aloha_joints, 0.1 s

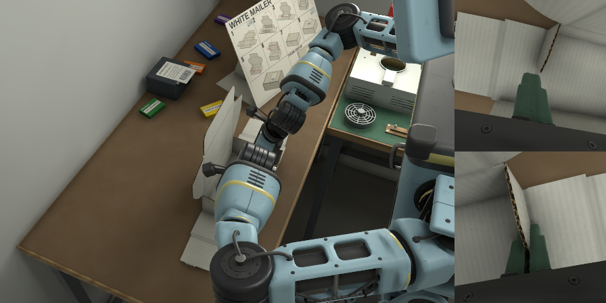R joints 88 28 -111 106 42 -66 93, 465 -102 20, 46 3 -89, 4 -100 -1, 2. L joints 97 38 -104 116 -116 75 -95, 434 146 105, 28 1 -96, 3 -100 0, 0. Torso joints 509. Base. Camera 212 701 1015, 24 -60 -76, -92 -39 1
[1.687, 0.657, -1.815, 2.021, -2.027, 1.305, -1.652, 0.00, 1.535, 0.491, -1.935, 1.850, 0.733, -1.155, 1.627, 0.02, 0.509, 0.000, 0.000, 0.000]

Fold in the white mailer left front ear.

[1.694, 0.730, -1.811, 2.129, -1.919, 1.342, -1.644, 0.00, 1.513, 0.488, -1.948, 1.837, 0.694, -1.146, 1.648, 0.00, 0.508, 0.000, 0.000, 0.000]
